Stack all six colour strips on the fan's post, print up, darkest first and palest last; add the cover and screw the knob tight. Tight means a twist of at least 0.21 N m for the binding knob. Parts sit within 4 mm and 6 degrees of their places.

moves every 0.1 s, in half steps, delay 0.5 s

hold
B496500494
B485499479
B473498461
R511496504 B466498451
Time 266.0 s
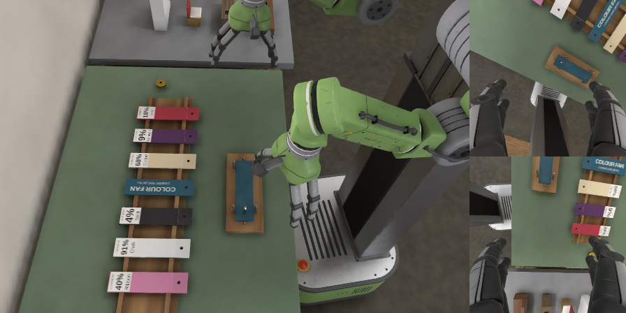C557 R511680439492599489401491488126t518426647i518574647m482574647r482426647e584650459 L529679350491600503456494589126t518574647i518426647m482426647r482574647e603650362

B468499453
B476499466
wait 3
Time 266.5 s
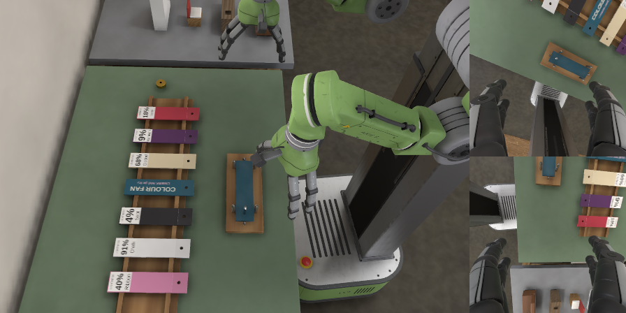C557 R519680447492599490400491496126t518426647i518574647m482574647r482426647e592650461 L531680357492600504462493592126t518574647i518426647m482426647r482574647e606650364

hold
hold
hold
hold
hold
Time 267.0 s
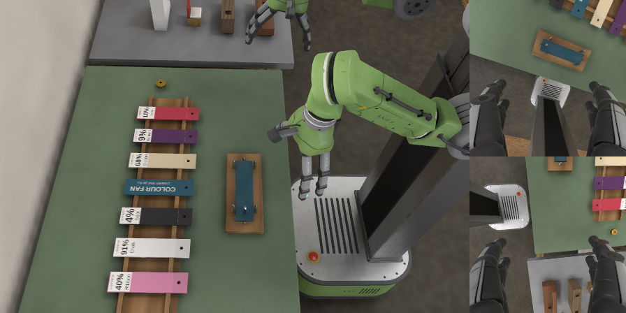C557 R532680455490599491400491503126t518426647i518574647m482574647r482426647e606650464 L536679364491600504470494595126t518574647i518426647m482426647r482574647e610650366

hold
hold
hold
L500500498
L503502494496498499500
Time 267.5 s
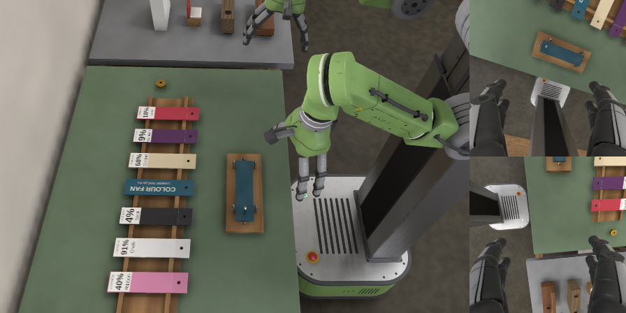C557 R532679455490599491400491503126t518426647i518574647m482574647r482426647e607650464 L536679365491600504470493595126t518574647i518426647m482426647r482574647e611650365

L503508484492494499500
L502514474486490500500
L501520462480484499500
L498524451474482500500e502506498
L498526441468480499500e502506498
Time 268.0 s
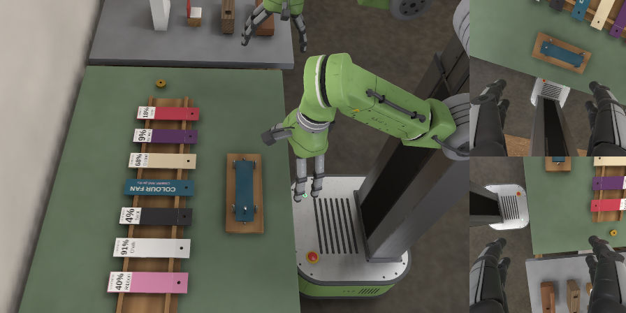C557 R531680455491599491400491503126t518426647i518574647m482574647r482426647e606650464 L535680364492600504469494595126t518574647i518426647m482426647r482574647e610650366

L498524431461478501500e503506496
L495520424457474505500e503512496
Re500498500 L492514417452474510500e503516496
L489506413445476515500
L483494412440478518500e505516495
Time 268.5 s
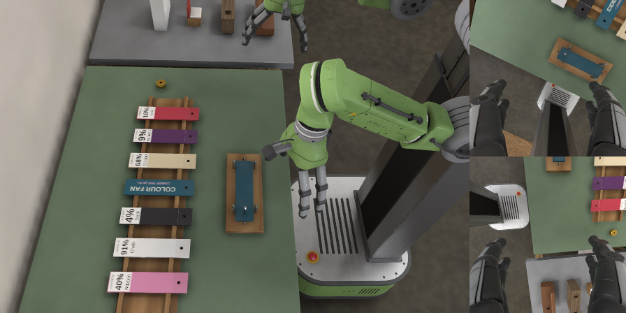C557 R531680455491599491400491503126t518426647i518574647m482574647r482426647e606650464 L535684354493599487458509590126t518574647i518426647m482426647r482574647e610651365

Re500498500 L472482416437482526500e503514494
L460470424436490532500
Re500498500 L448456436434498539500e503522496
L435440450435506546500
L422428468439516550500e498514498
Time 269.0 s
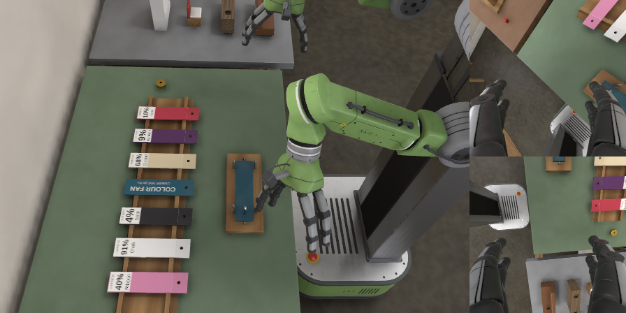C557 R531680455491599491400491503126t518426647i518574647m482574647r482426647e607650464 L533688333493584447438538569126t518574647i518426647m482426647r482574647e611655365

L408418490444526553500
L398414513452536555500
L391410534458544554500e487512502
L388410552465552551500e484504501
L389416568472560546500e481504503
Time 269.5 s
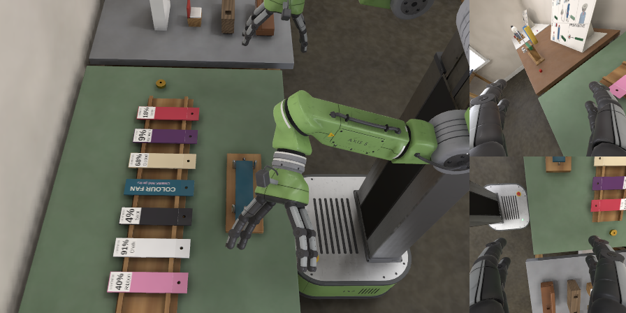C557 R531680455491599491400491503126t518426647i518574647m482574647r482426647e607649464 L516674314473534410419543540126t518574647i518426647m482426647r482574647e610660364

L393426581479564539500e479508503
Re500498500 L397436592484568532500e475510502
Re500496500 L402450599490570523500e473508502
L409466604492572511500e471504501
L417480605496570501500
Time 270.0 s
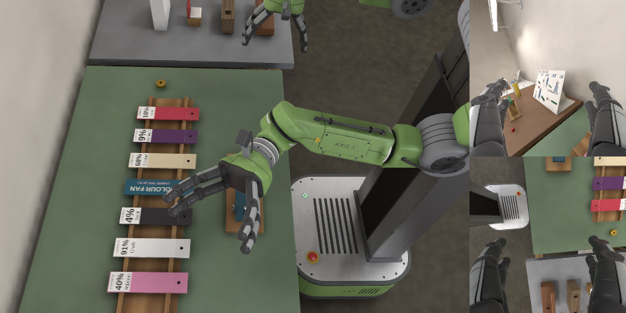C557 R531680455491599491400491503126t518426647i518574647m482574647r482426647e607649464 L488650324437485424423521560126t518574647i518426647m482426647r482574647e605663364

Re496506499 L426496603499566492500e465498500
L433510594501560482500
L443526584501554472500
Re500498500 L451536571502548466500e462496498
Re500496500 L462546556503540460500e460496497
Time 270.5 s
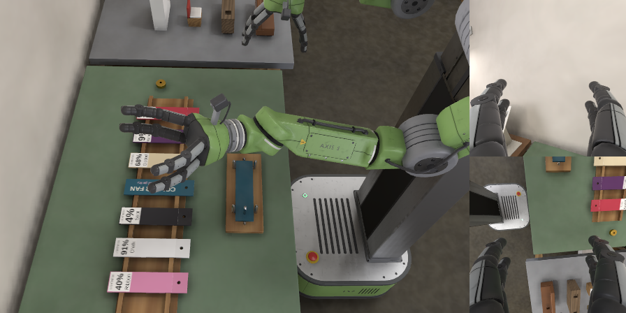C557 R531680455491599491400491503126t518426647i518574647m482574647r482426647e607649464 L465639348412467467460516590126t518574647i518426647m482426647r482574647e598664365

L469556537504530454500e460492495
L478560521504520452500e462488496
Re500498500 L485560504503512450500e465490494
L493560491503506450500e465488494
L500556478502500452500e466486494
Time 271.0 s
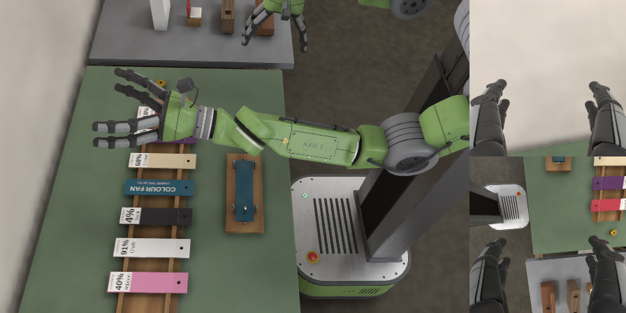C557 R531680455491599491400491503126t518426647i518574647m482574647r482426647e607649464 L448646373402490514512517598126t518574647i518426647m482426647r482574647e587664365

L507554471502494454500e470486495
L510548463499488457500e474488496
L513542460499484461500e474490496
L515534458498484465500e476490496
L519530459498484467500e479490494
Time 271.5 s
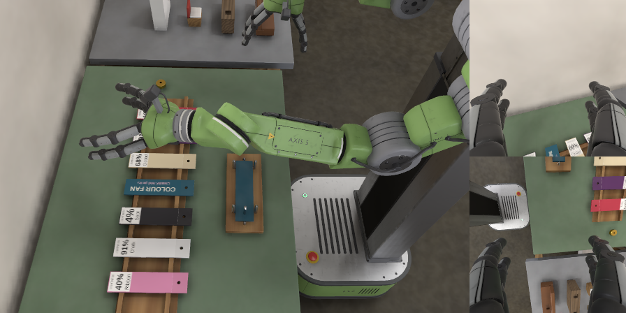C557 R531680455491599491400491503126t518426647i518574647m482574647r482426647e607649464 L444662374407526524526506596126t518574647i518426647m482426647r482574647e579662364

L519520461498484473500e480490497
L517518462498484477500e484492497
L516512468497484481500e486494498
L515508474496488485500e488494498
L511506482498492489500e492496499
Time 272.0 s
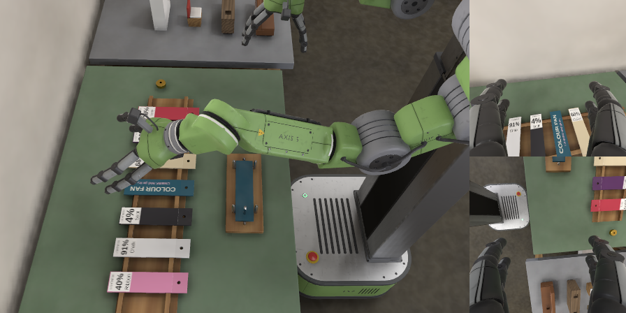C557 R531680455491599491400491503126t518426647i518574647m482574647r482426647e607649464 L447674364419557514516499599126t518574647i518426647m482426647r482574647e573659363

L506502487499494494500e494496499
Le496498499
hold
hold
hold
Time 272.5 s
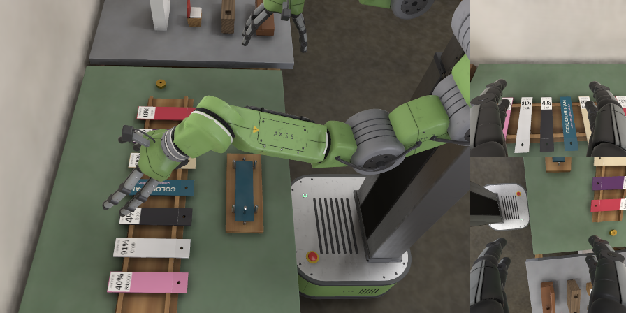C557 R531680455491599491400491503126t518426647i518574647m482574647r482426647e607649464 L451679355429570503504500600126t518574647i518426647m482426647r482574647e570657362

hold
L504498503
L506498503
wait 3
L506524501t500496500i500504500m500504500r500496500
L510554502t500491500i500510500m500510500r500490500
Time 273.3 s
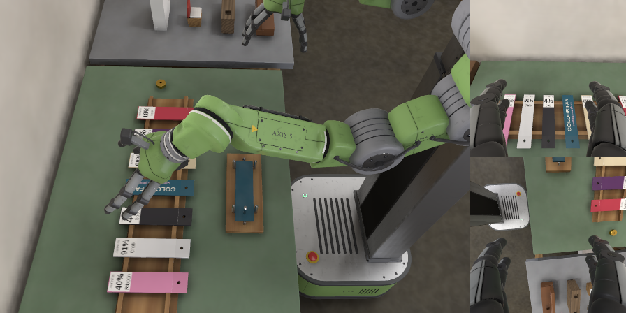C557 R531680455491599491400491503126t518426647i518574647m482574647r482426647e607649464 L452679354430571501502500600126t518574647i518426647m482426647r482574647e569657362

L516584503500500498500t500488500i500512500m500512500r500488500
L517598505t500490500i500511500m500511500r500489500
L521610506t500493500i500511500m500511500r500489500
L519608505498498500500t500495500i500511500m500511500r500489500
L517590505t500495500i500511500m500511500r500489500
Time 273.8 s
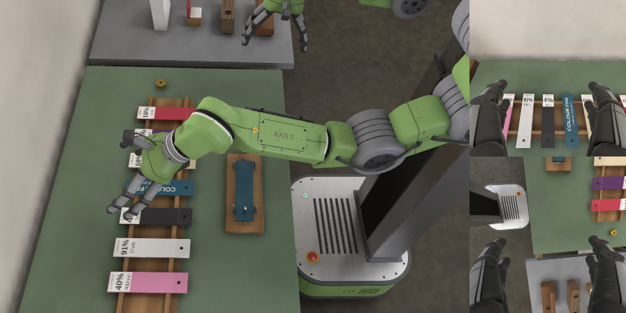C557 R531680455491599491400491503126t518426647i518574647m482574647r482426647e607649464 L452682354430572501502500600126t518571647i518429647m482429647r482571647e570657362

L513568504500500500500t500494500i500511500m500511500r500489500
L508536501t500492500i500504500m500504500r500496500
L504512501t500492500i500504500m500504500r500496500
Lt500491500i500504500m500504500r500496500
Lt500499500i500507500m500507500r500493500
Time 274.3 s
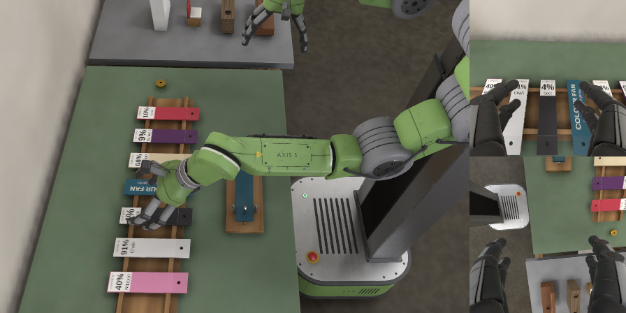C557 R531680455491599491400491503126t518426647i518574647m482574647r482426647e607649464 L456708355431573501501500600094t518557647i518447647m482447647r482553647e576664363

Lt500487499i500525496m500525496r500475496
Lt500499500i500501500m500501500r500499500
L500502500t500497499i500498500m500498500r500502500
L500514498t500497500i500498501m500498501r500502501
L502526498i500499500m500499500r500501500
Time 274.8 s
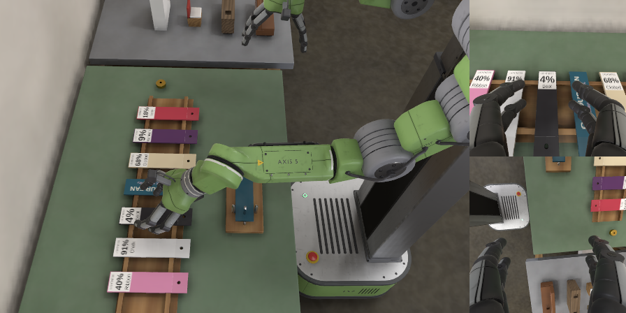C557 R531680455491599491400491503126t518426647i518574647m482574647r482426647e607649464 L458715356431573501501500600072t518545647i518458647m482458647r482542647e578666363

L502532498
L502532500t500499500
L502530500
L504526501
L502514500
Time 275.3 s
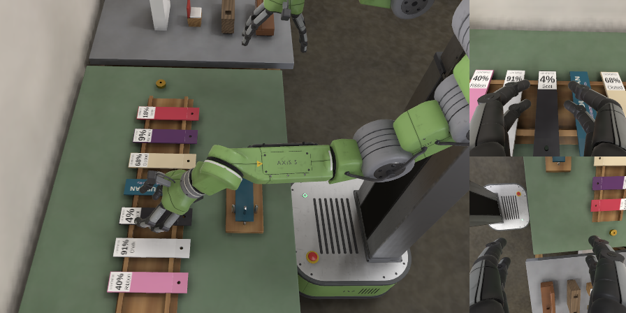C557 R531680455491599491400491503126t518426647i518574647m482574647r482426647e607649464 L457718356431573501501500600057t518537647i518465647m482465647r482535647e577666363

hold
hold
hold
L502498500
L504492501
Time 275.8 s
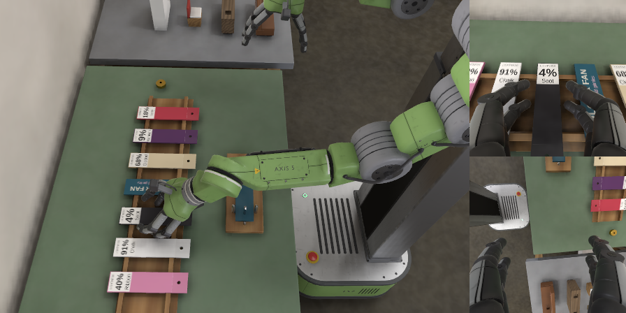C557 R531680455491599491400491503126t518426647i518574647m482574647r482426647e607649464 L457724356431572501501500600057t518536647i518464646m482464646r482536646e577667363

L502490500
hold
hold
hold
Lt500497500i500503500m500503500r500497500
Lt500492500i500508500m500508500r500492500
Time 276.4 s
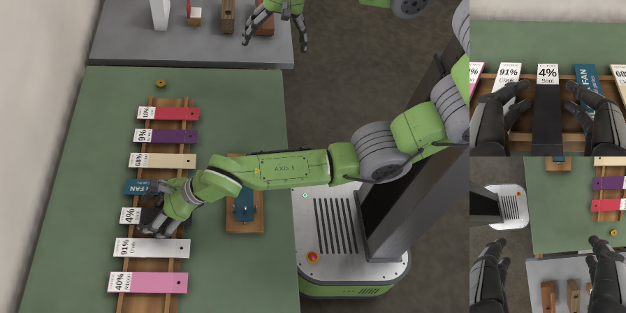C557 R531680455491599491400491503126t518426647i518574647m482574647r482426647e607649464 L457724356431573501501500600057t518536647i518464646m482463646r482537646e577667363

Lt500498500i500502500m500502500r500498500
Lt500490498i500515497m500515497r500485497
Lt500498500i500502500m500502500r500498500
Lt500496501i500504501m500504501r500496501
Lt500494499i500509499m500511498r500489498
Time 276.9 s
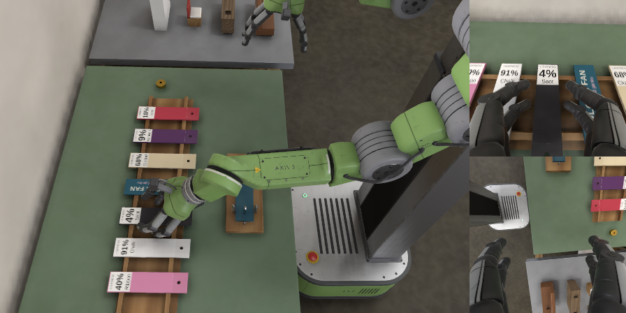C557 R531680455491599491400491503126t518426647i518574647m482574647r482426647e607649464 L457723356431572501501500600054t518535647i518465646m482465646r482535646e577667363

Lt500479493i500530489m500531489r500469489
Lt500471486i500541478m500544477r500456477
Lt500506502i500491503m500502500r500498500
L502494500i500477509m500502501r500498501
L502474500m500503501r500497501
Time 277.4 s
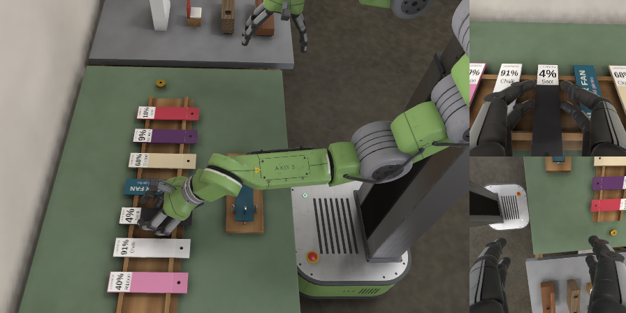C557 R531680455491599491400491503126t518426647i518574647m482574647r482426647e607649464 L457723356431572501501500600038t518527647i518473646m482471647r482529647e577667363

L506452501500502500500
L515436505500512500500m500506499r500494499
L527440511500524500500
L534460514500534500500m500507498r500493498
L538484515500538500500
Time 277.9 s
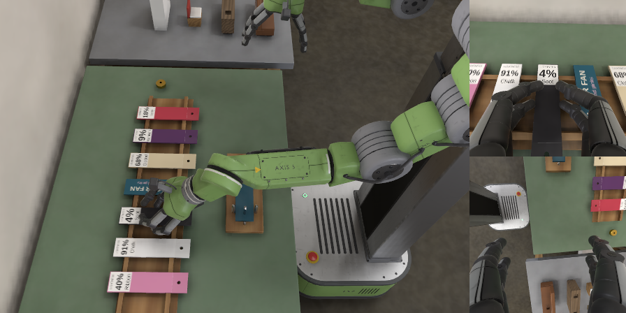C557 R531680455491599491400491503126t518426647i518574647m482574647r482426647e607649464 L457722356431573501501500600029t518523646i518478646m482471647r482529647e577667363

L540498515500540500500m500508498r500492498
L540500517502540500500
L540500517502540500500m500509498r500491498
L540500517500540500500
L540500517500540500500m500510497r500490497
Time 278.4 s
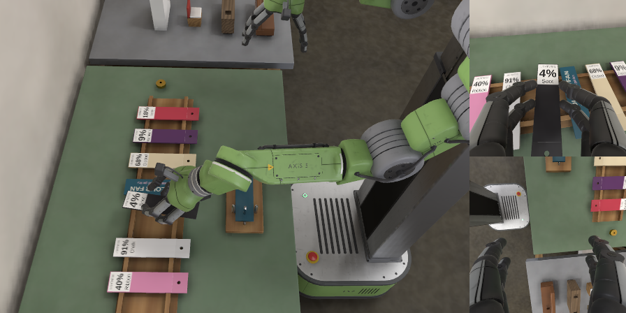C557 R531680455491599491400491503126t518426647i518574647m482574647r482426647e607649464 L464710358433573515522500598034t518525646i518475646m482472647r482528647e582666362

L540500517500538500500
L540502517502540498500m500511497r500489497
L540500517502540498500
L540500517500540500500m500512497r500488497
L540500517500540500500
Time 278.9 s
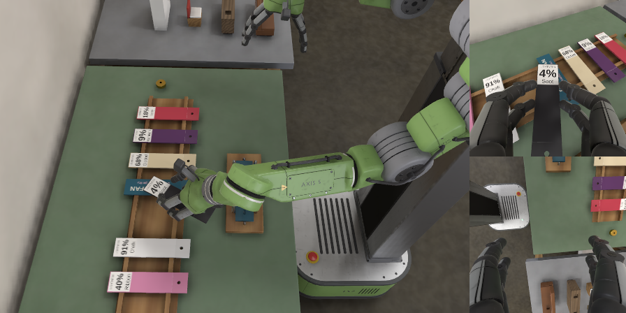C557 R531680455491599491400491503126t518426647i518574647m482574647r482426647e607649464 L474710363442572537554501584034t518525646i518475646m482472647r482528647e585666361

L540502517500540498500m500513497r500487497
L538500517500540498500
L537502519500540500500m500514497r500486497
L537500519502540500500
L540500517500538498500
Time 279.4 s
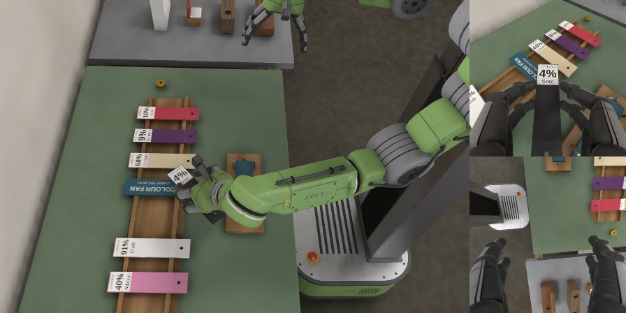C557 R531680455491599491400491503126t518426647i518574647m482574647r482426647e607649464 L485711368457572554579501561034t518525646i518475646m482472647r482528647e584665360

L538500517500538498500m500515496r500485496
L539500519500540500500
L537500519500540500500m500516496r500484496
L530500515500532498500
L520500512500522498500m500517495r500483495
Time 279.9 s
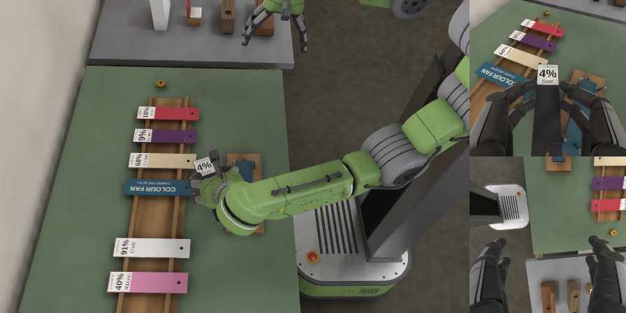C557 R531680455491599491400491503126t518426647i518574647m482574647r482426647e607649464 L495711372478573565595500531034t518525646i518475646m482472647r482528647e581664358

L513500506500512500500
L510498504500506500500
Lm500518495r500482495
Le496508499
Lm500519495r500481495
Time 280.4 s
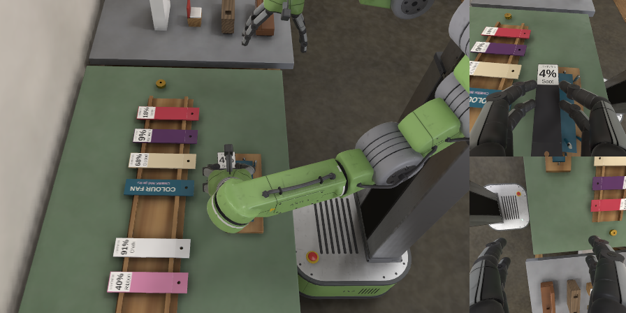C557 R531680455491599491400491503126t518426647i518574647m482574647r482426647e607649464 L503712376497573569600500504034t518525646i518475646m482473647r482527647e578662358

hold
hold
L518500503m500520494r500480494
L534500504
L544500505502502500500m500521494r500479494
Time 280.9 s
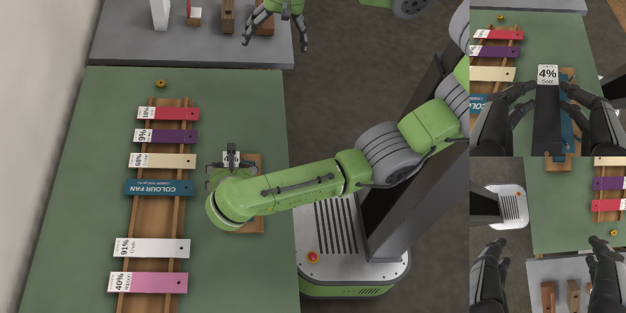C557 R531680455491599491400491503126t518426647i518574647m482574647r482426647e607649464 L504712376500573569600500500034t518525646i518475646m482473647r482527647e577662358

L540500505
L526506504
L510510502m500522493r500478493
L502510500
L500508500
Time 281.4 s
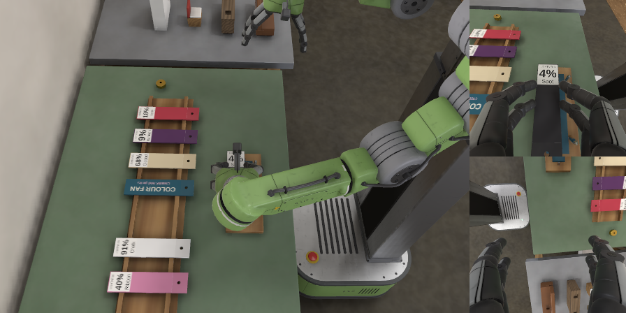C557 R531680455491599491400491503126t518426647i518574647m482574647r482426647e607649464 L509712377500573569600500500034t518525646i518475646m482473647r482527647e582662359

L502506502m500523493r500477493
L501504504
L500502500
L501502496m500524492r500476492
L503502494
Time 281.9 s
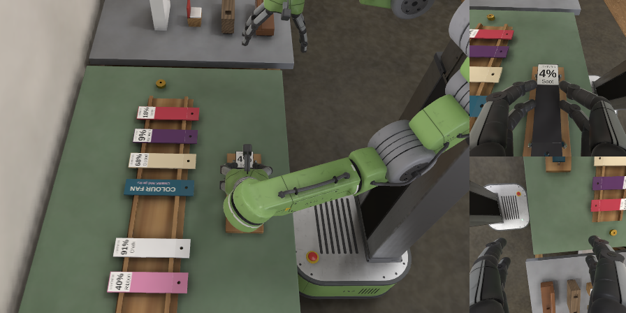C557 R531680455491599491400491503126t518426647i518574647m482574647r482426647e607649464 L512714377501572569600500499034t518525646i518475646m482473647r482527647e584663360

L504502499
L506502503m500525492r500475492
L503502507
L501502504m500525491
L500502500m500526491r500474491
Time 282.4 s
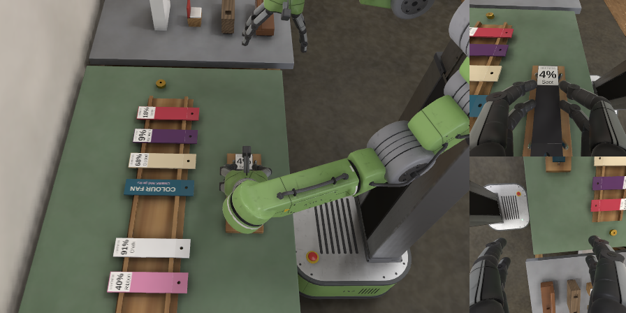C557 R531680455491599491400491503126t518426647i518574647m482574647r482426647e607649464 L512715377501572569600500499034t518525646i518475646m482473647r482527647e584663360

L500502498
hold
Lr500473491
Lm500527490
L502500500r500473490
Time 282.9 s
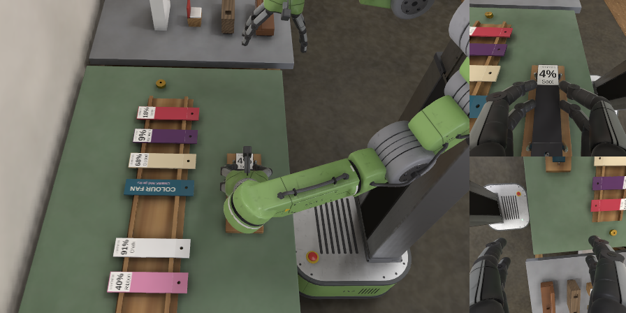C557 R531680455491599491400491503126t518426647i518574647m482574647r482426647e607649464 L513716377501572569600500499034t518525646i518475646m482473647r482527647e584664360

L502512500r500472490
L502524500m500528490
L502530500
L502530500
L502518500r500471489
L502506500
Lm500529489r500470489
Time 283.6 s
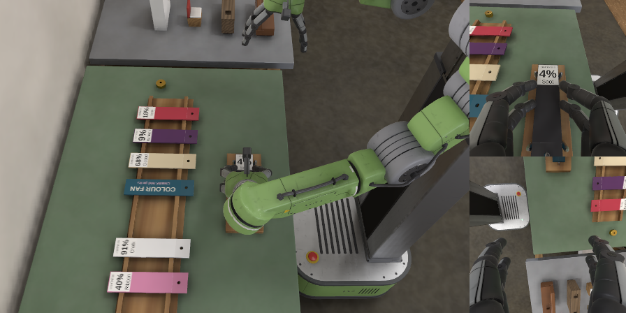C557 R531680455491599491400491503126t518426647i518574647m482574647r482426647e607649464 L512718377501572569600500499034t518525646i518475646m482473647r482527647e584665360

hold
hold
Lr500470488
Lm500530489r500469488
L502502498
